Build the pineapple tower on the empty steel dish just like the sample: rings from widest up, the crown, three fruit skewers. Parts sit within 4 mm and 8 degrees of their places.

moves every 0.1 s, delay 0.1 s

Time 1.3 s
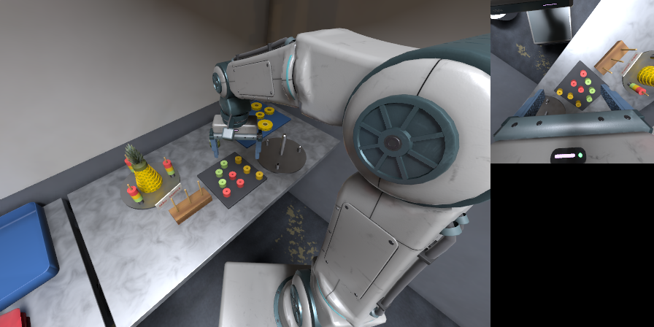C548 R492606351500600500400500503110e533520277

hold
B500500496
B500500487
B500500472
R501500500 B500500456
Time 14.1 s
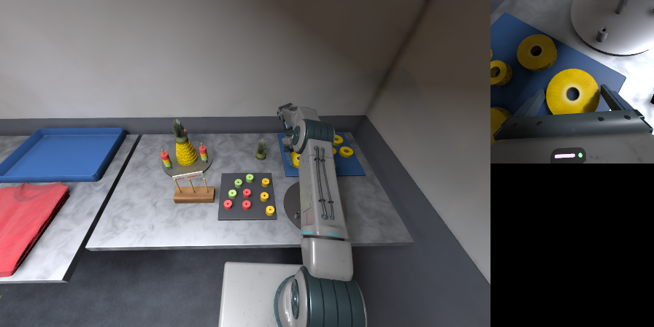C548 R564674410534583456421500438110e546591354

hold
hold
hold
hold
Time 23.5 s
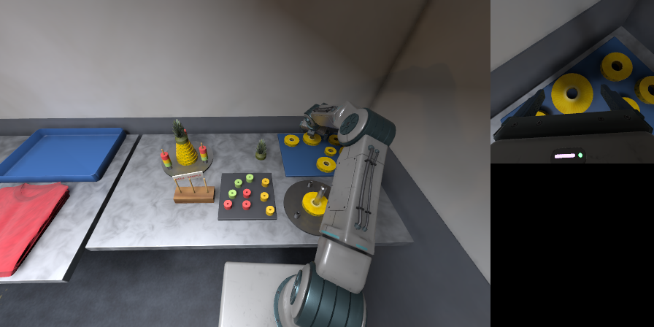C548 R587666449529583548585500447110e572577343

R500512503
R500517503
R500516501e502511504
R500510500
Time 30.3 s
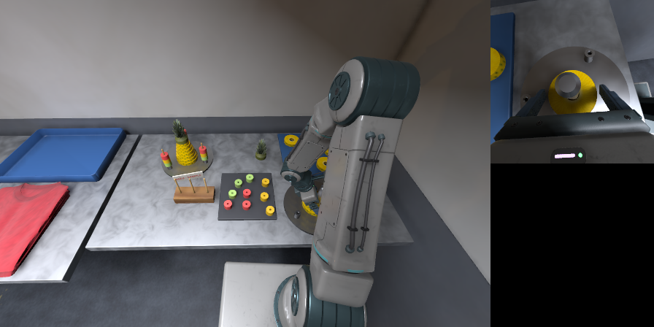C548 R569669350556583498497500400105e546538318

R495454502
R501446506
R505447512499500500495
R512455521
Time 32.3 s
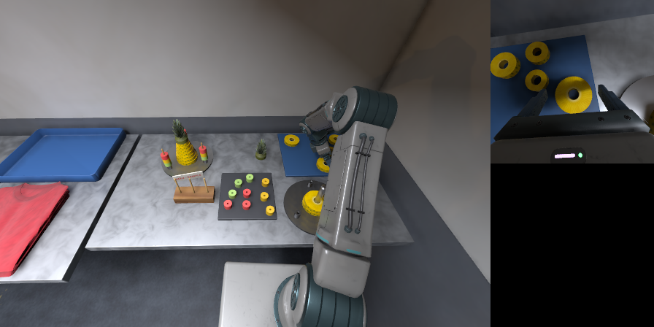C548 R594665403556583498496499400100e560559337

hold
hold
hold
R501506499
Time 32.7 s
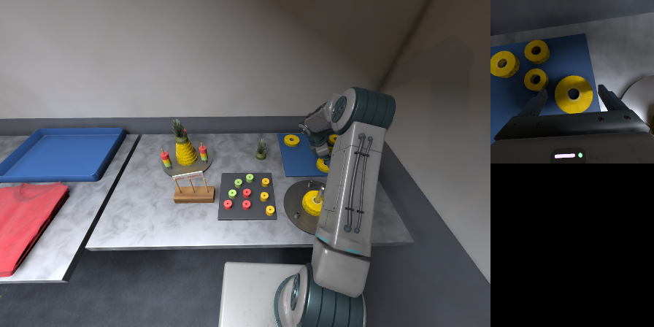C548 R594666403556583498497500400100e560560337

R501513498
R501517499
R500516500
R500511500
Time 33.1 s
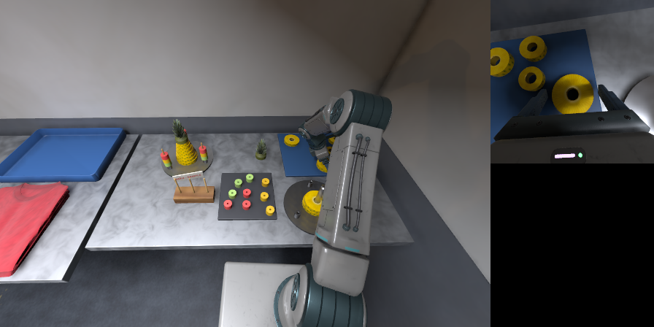C548 R595671403556583498497500400100e560562338

R500506500
R500501500
hold
R500500500500500500476
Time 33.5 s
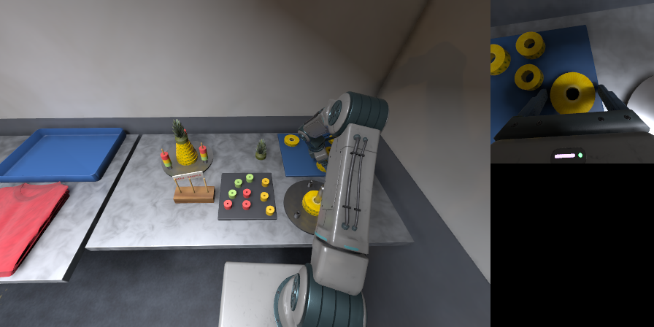C548 R594673403556583498497500400100e560564340

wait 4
R500500500500500500493
R500500500500500500504
hold
hold
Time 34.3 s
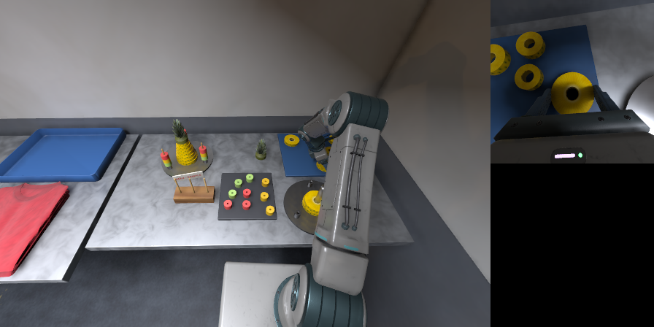C548 R594673403556583498497500400080e560564340

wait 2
R500493499
R499484497
R495472489500501500500
R490465479500502500500
R486460471500503500500
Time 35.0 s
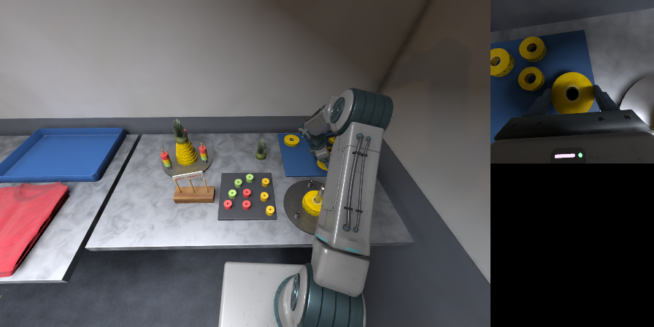C548 R594668401556583498496500400080e559559337

R484460466500503500500
R483462463500504500500
R482463461499504500500
R481465460499504500500
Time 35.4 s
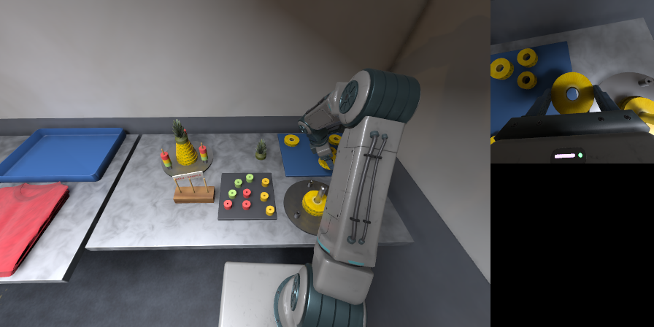C548 R587650386556583496492501400080e554541321

R480468458499504500500e490471462
R479472456500505500500
R479475455500505500500
R478480454499505500500
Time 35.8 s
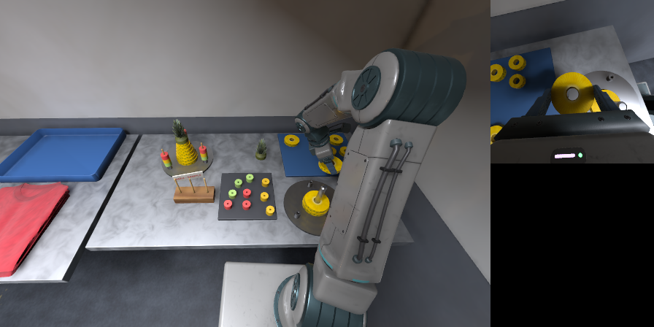C548 R580639372555583493487501401080e550532309

R478486454499505500500
R482496462499504500500
R487505472500503500500
R493512486
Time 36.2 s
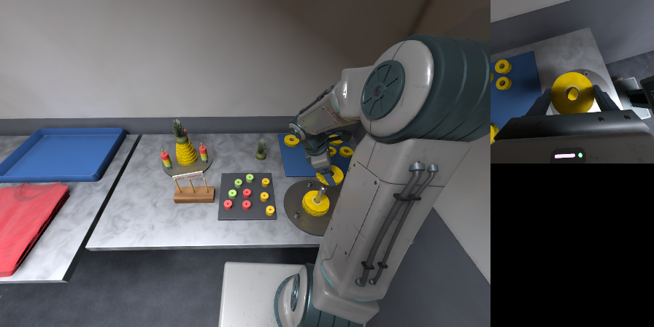C548 R571633353555583490481500402080e544525294

R497513495
R499511499
R500508500
R500506500
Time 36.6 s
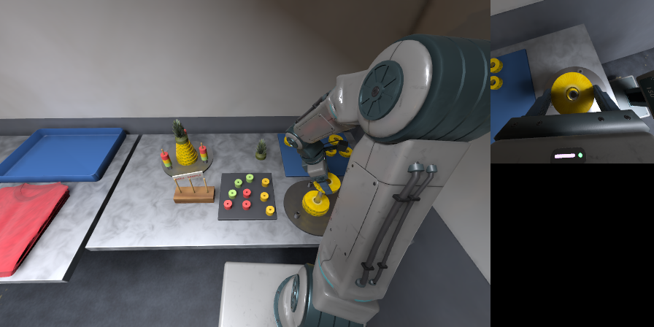C548 R570638350555583489480500402080e544525295

R500504500
R500502500
hold
hold
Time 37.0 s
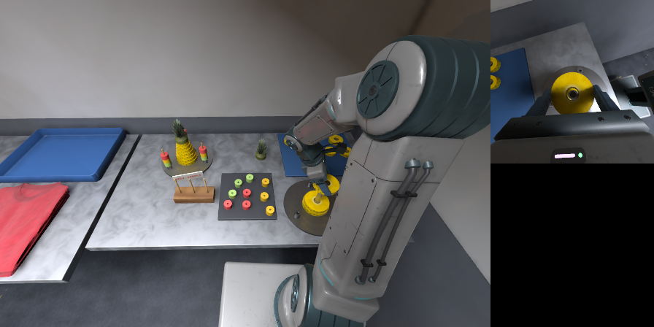C548 R570640350555583489480500402080e544526297

R500505500
R499510499
R499517500
R499521500
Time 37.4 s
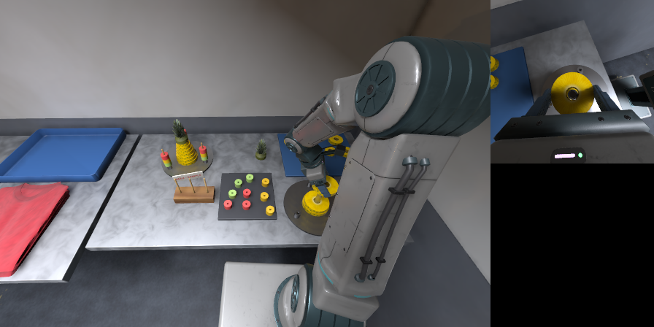C548 R570642350555583489480500402080e545527298

R500530500
R500537500
R500540500
R500537500
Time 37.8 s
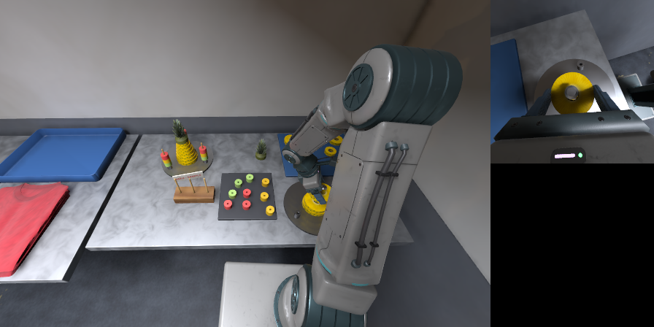C548 R570655350555583489480500402080e546531308

R500527499
R500516500
R500507500
hold
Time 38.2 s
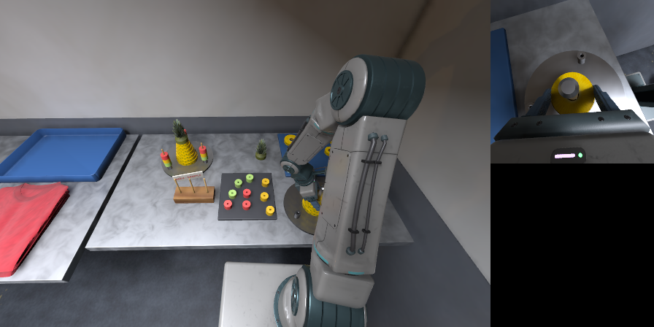C548 R570665350555583489480500402080e546537318

hold
R500501500500500501517
hold
hold
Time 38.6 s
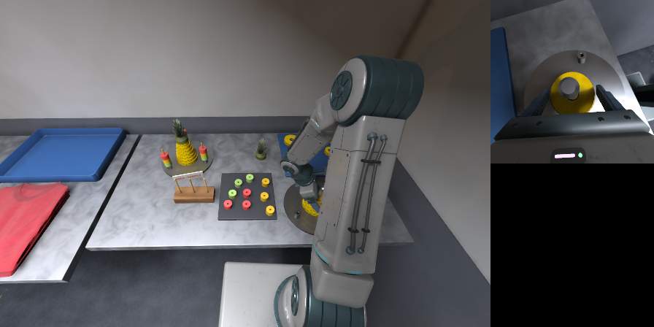C548 R570666350554583488480500402097e547538318

R500499500
R499498500
R496493501
R493487502
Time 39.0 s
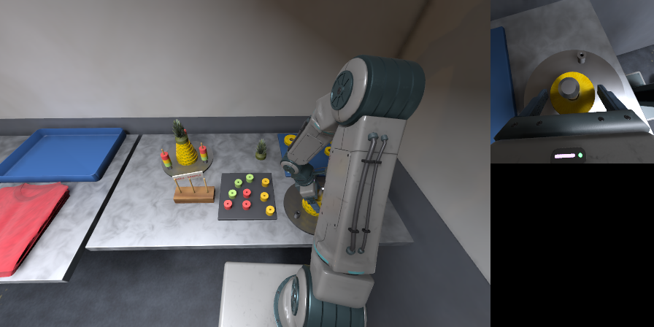C548 R569665350554583489480500402097e547538318

R492484504
R492485508500499500495
R489489521500497500500
R485494535500494499500
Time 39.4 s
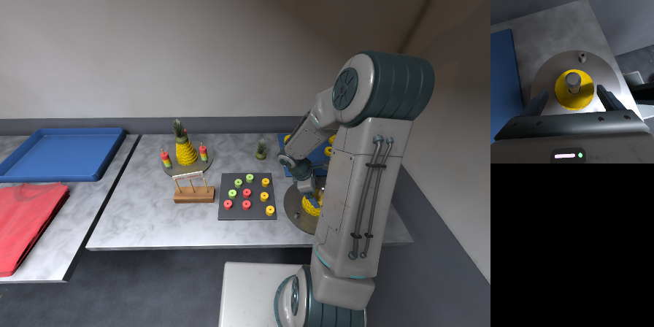C548 R566659353554583489481500402092e545535314

R481498546500493500500
R481499552500492500500e499517523
R483499554500491500500
R486500555500491500500
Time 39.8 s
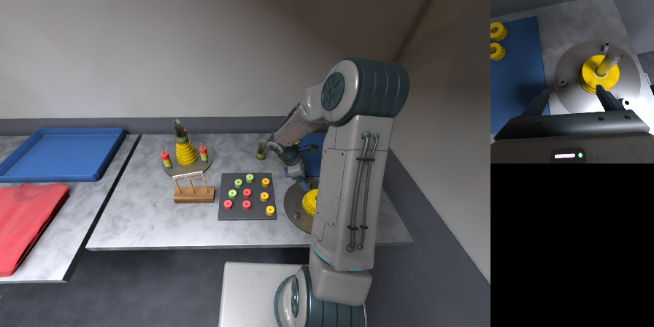C548 R559658371555583495491500400092e544539321

R488500556500491500500
R490500556501491500500
R493499557501490500500
R496499557501490500500
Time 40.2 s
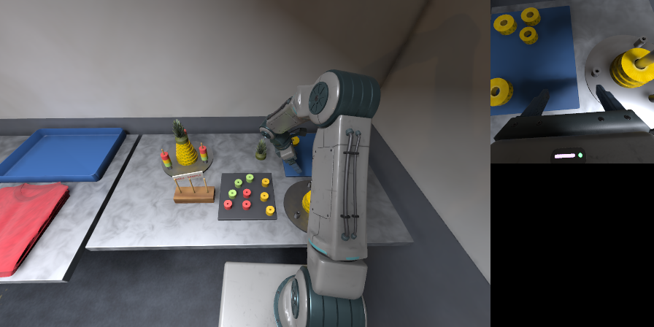C548 R554658394556583501503500400092e543548330

R500499557500491500500
R503500557500491500500
R506500557501490500500
R509500557501490500500
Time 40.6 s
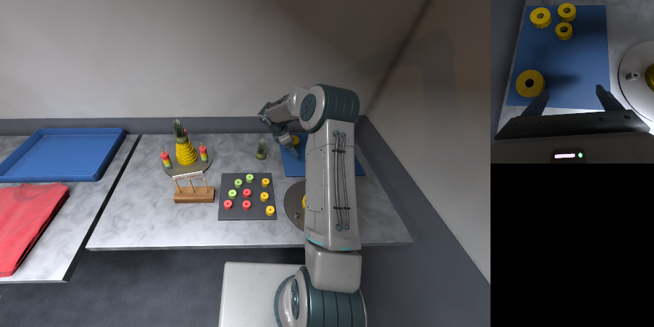C548 R554658417555583508516499401092e543559340

R512500556501491500500
R513502553501491499500
R512508544501493499500
R509514532501494500500
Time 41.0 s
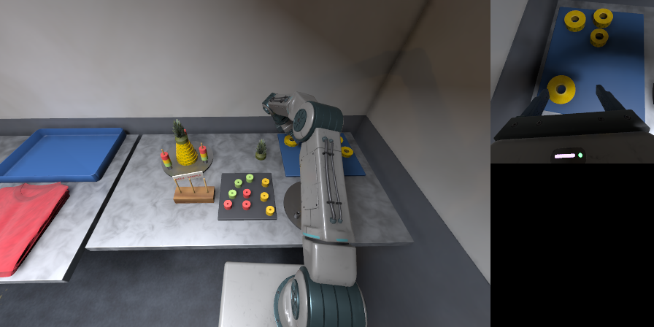C548 R558659439554583515528499404092e543574348

R506518519
R503516508
R501511502
R500506500
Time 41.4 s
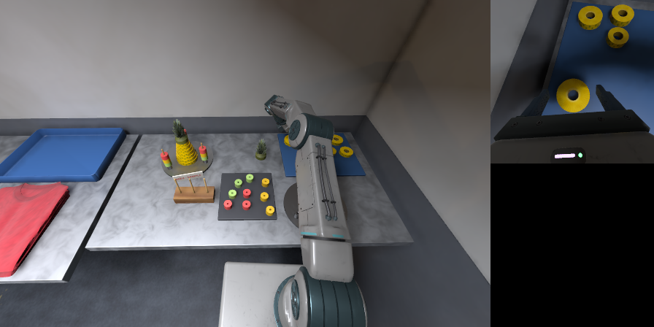C548 R560665445553583517531500405092e543586353

hold
hold
hold
R500507500e503505501
R500514500e503509502
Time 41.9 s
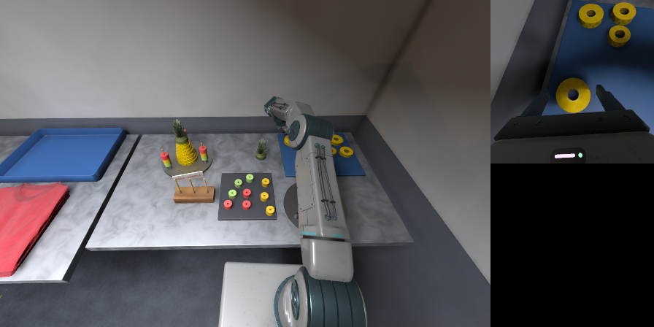C548 R560666445553583518531500405092e543587353

R501519500
R500516500
R499512499
hold
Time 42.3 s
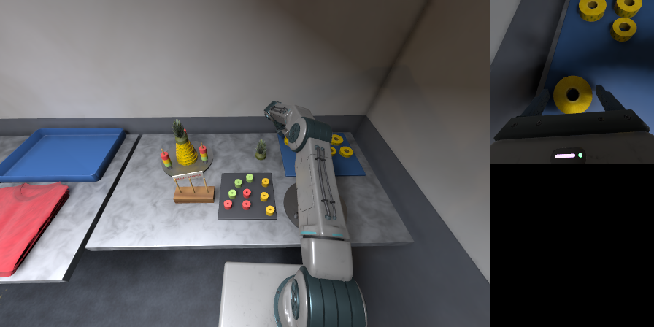C548 R561672445553583517531500405092e544590354

R500501500
hold
R500500500500500500477
R500500500
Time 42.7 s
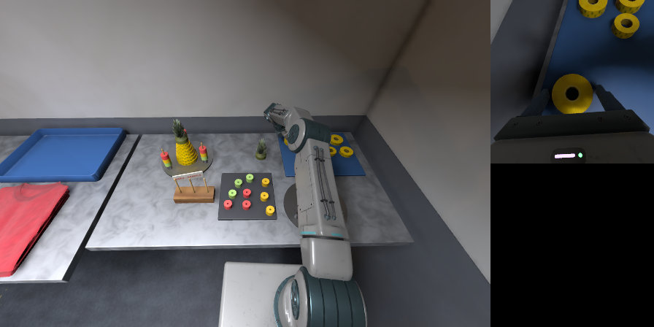C548 R560674445553583517531500405092e543591354

hold
hold
R500500500500500500493
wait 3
R500494499
R501486497
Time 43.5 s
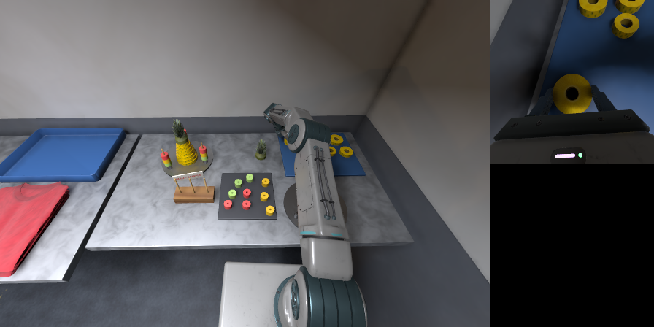C548 R560674445553583518531500405072e543591354

R502478484500503500500
R503476469500505500500
R505475455500507500500
R506476447499509500500
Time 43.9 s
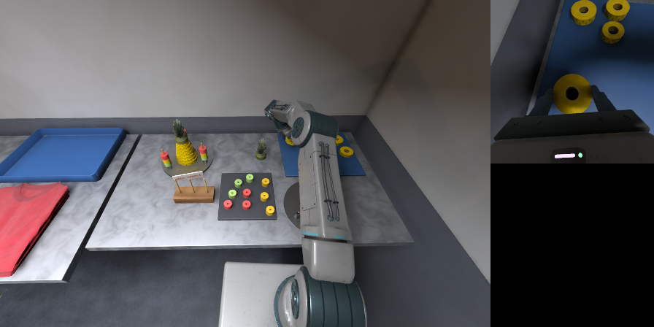C548 R561667439553583516528500404072e545580351

R506478443499510500500e508451472
R505478443499509500500e507455471
R506478443499509500500e505457469
R506478443499509500500e503460468
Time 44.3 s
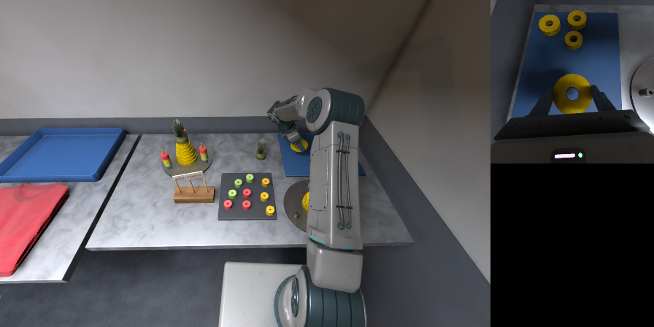C548 R563658418555583510517500401072e548560340

R506478443499510500500
R505478443500510500500
R505478443500509500500
R505478443499509500500
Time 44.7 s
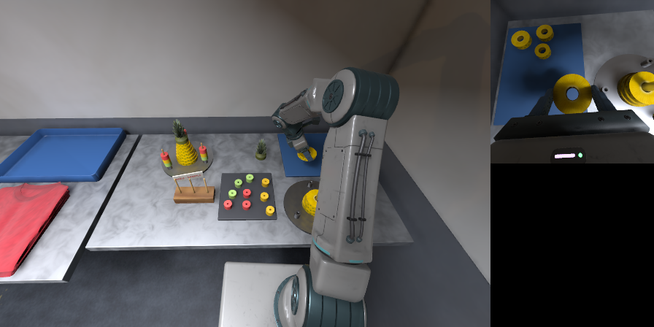C548 R566649395556583503504501400072e548544326

R506478444499510500500
R505478444499510500500
R505478444499509500500
R505480445499509500500
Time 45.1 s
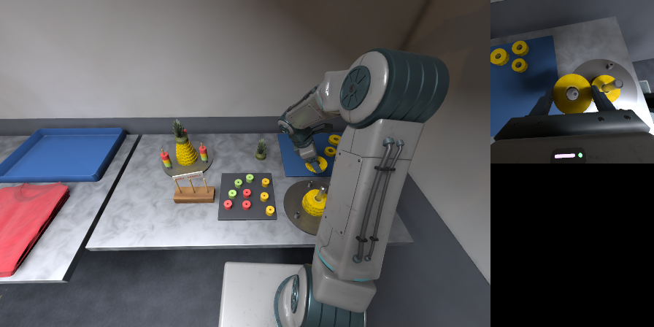C548 R568640372556583496492500400072e547532310

R504487451500508500500
R503495461500507500500
R502504476
R501511490499502500500
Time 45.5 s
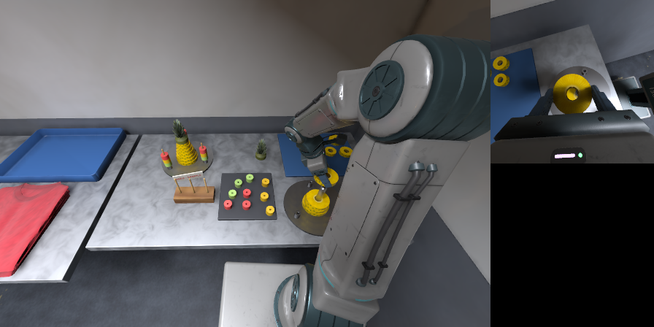C548 R570634353555583490481501402072e544525295

R500512498
R500509500
R500506500
R500504500
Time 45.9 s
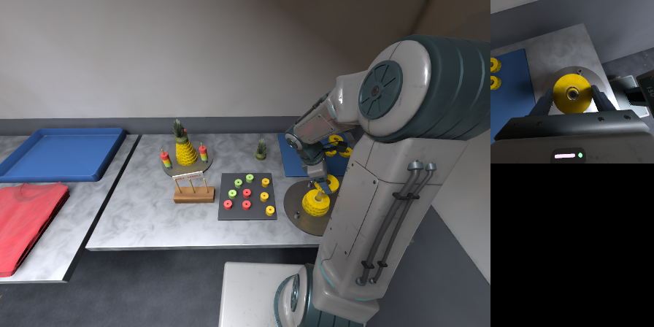C548 R570639350555583488479500402072e545526297

hold
R500501500
hold
hold
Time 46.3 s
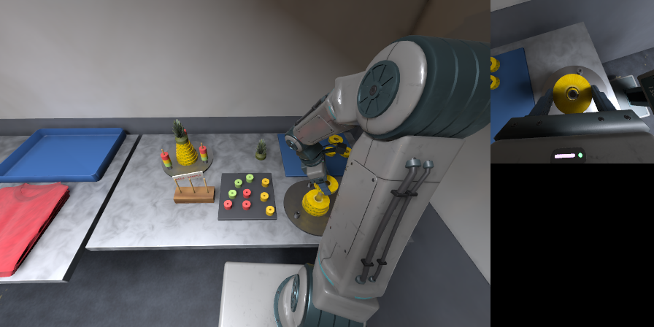C548 R570640350555583488480500402072e545526297

hold
R500504500
R500509500
R500514500
R500517500
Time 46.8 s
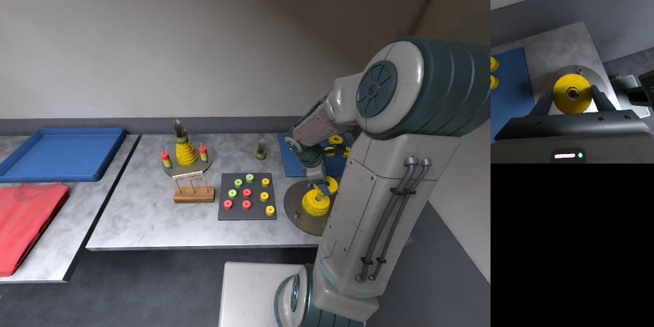C548 R570642350555583488480500402072e545527299

R500524500
R500532500
R500534500e507516527
R500531500
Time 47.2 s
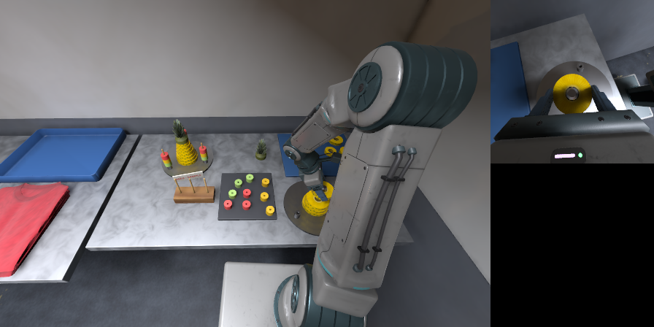C548 R570651350555583488479500402072e546530306

R500522500
R499514500
hold
hold
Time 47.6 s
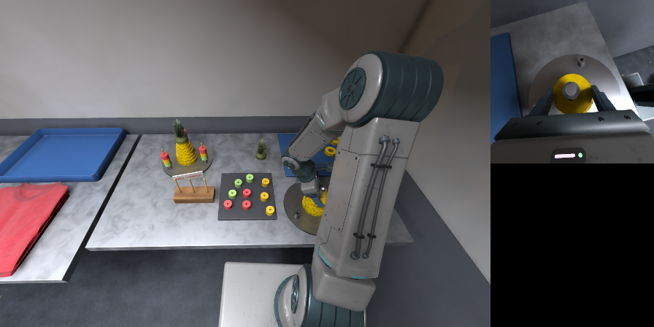C548 R570661350555583488479500402072e548536315

R500500500
R500500500
hold
R500500500500500500517
hold
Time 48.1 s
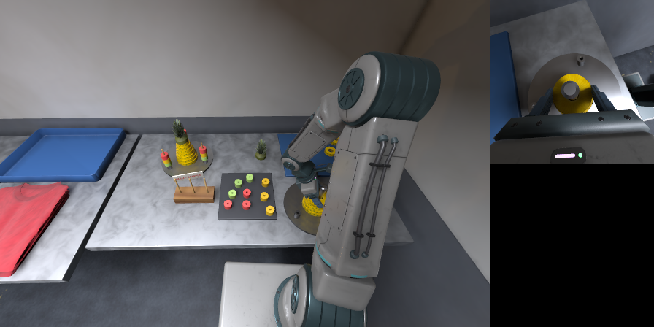C548 R570661350555583488479500402072e548536315

hold
hold
R498495500
R495488501
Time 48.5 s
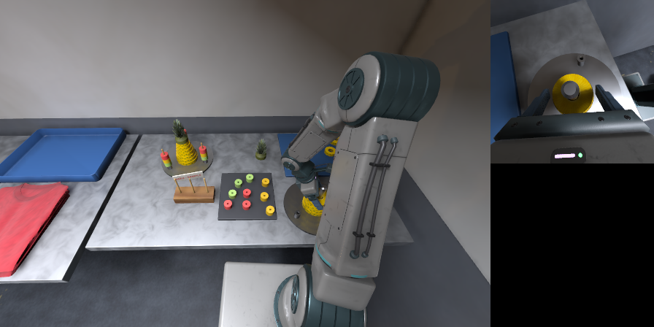C548 R570661350555583488479500402089e548536315

R493475502
R495460503500499500500
R500450508500497500500
R507450515500495500500
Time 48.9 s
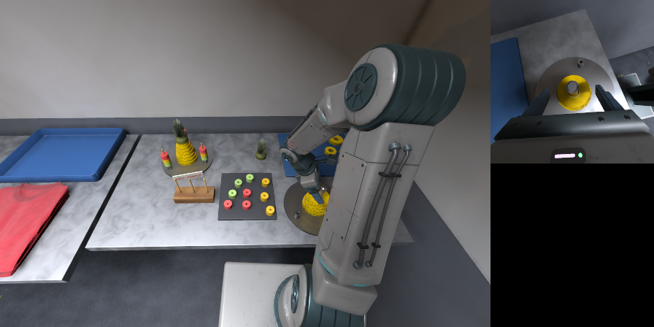C548 R567649351555583489481500402089e546531307

R515461528500491500495
R522476540500486500500
R527492548500482500500
R528504552500481500500
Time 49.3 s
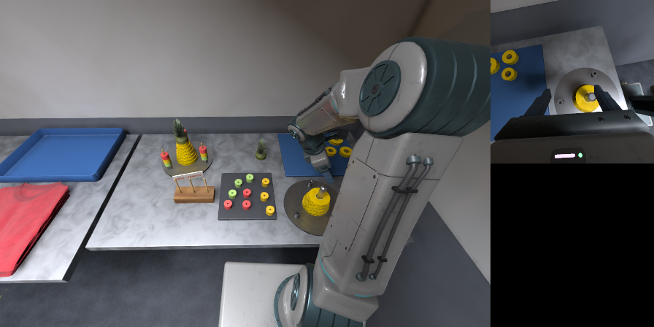C548 R574635364556583498496500400084e547527299

R528511553500481500500
R529515553500481500500
R529516552500480499500
R529516552501480499500e524522526
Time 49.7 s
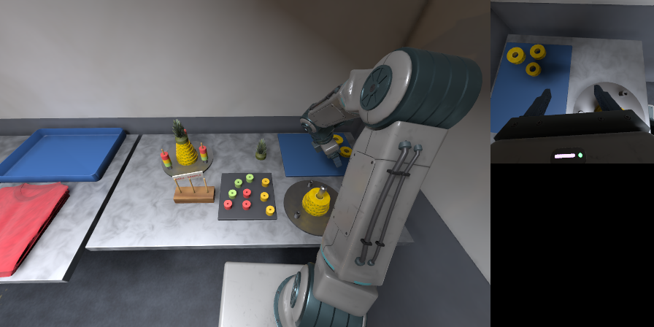C548 R585640385554583512522499402084e553533309

R527516553501480500500
R528516553501481500500
R527516553500481500500
R527516552500481500500
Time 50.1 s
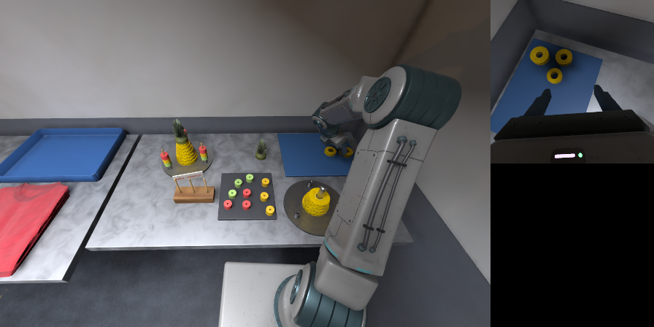C548 R597646406549583526547499412084e563542319

R527517552501480500500
R528517552501480500500
R526516552501481500500
R525516552501481501500
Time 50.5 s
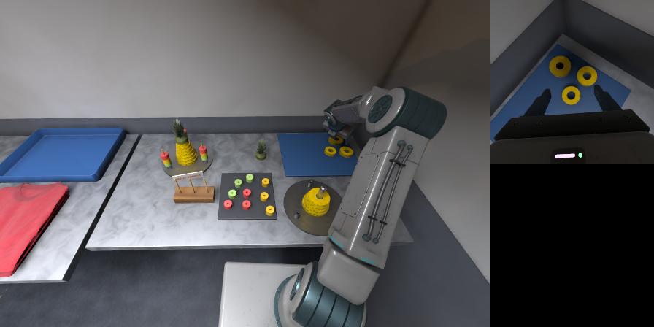C548 R608652427541583538569499427084e574556328

R523520548501482501500
R521524541501485500500
R515526529501489500500
R507524516501494500500
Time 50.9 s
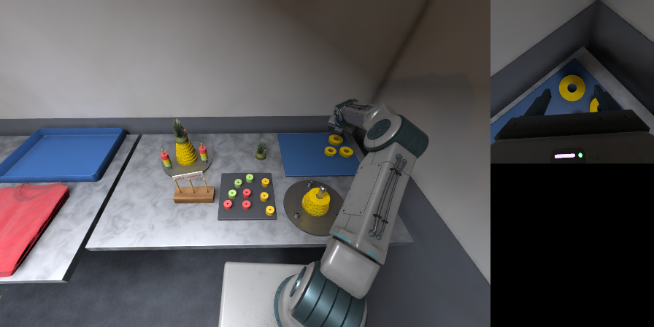C548 R617660445531583546583500444084e586577335

R502518506
R499511502
R499505500
hold
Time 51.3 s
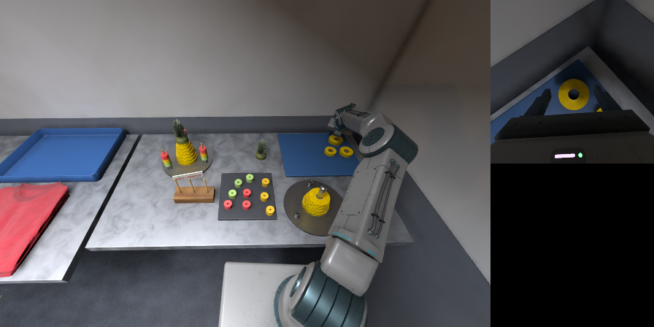C548 R618666447529583548585500447084e587585338

hold
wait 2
R501506501
R502513501
R502518501
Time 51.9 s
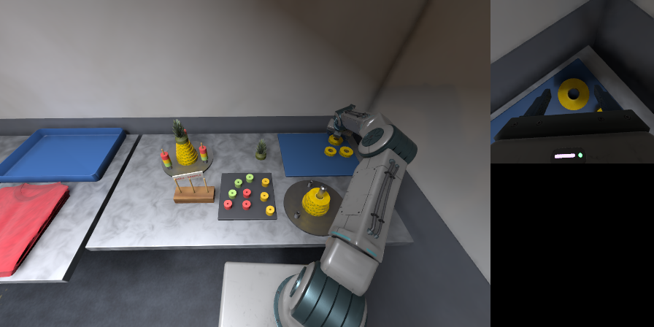C548 R618668448529583548585500447084e588586338

R501516501
R500510500
R500505500
hold
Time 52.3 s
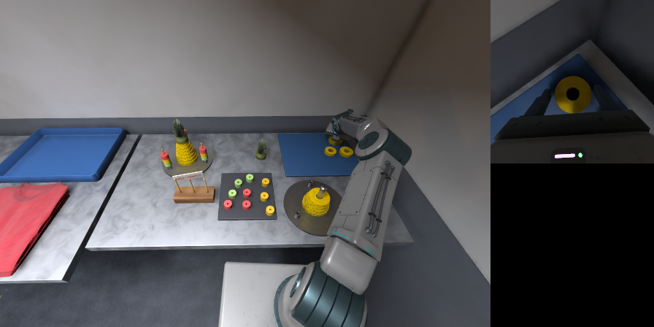C548 R619673448529583548585500447084e587590340

R500500500500500500477
R500500500
hold
hold
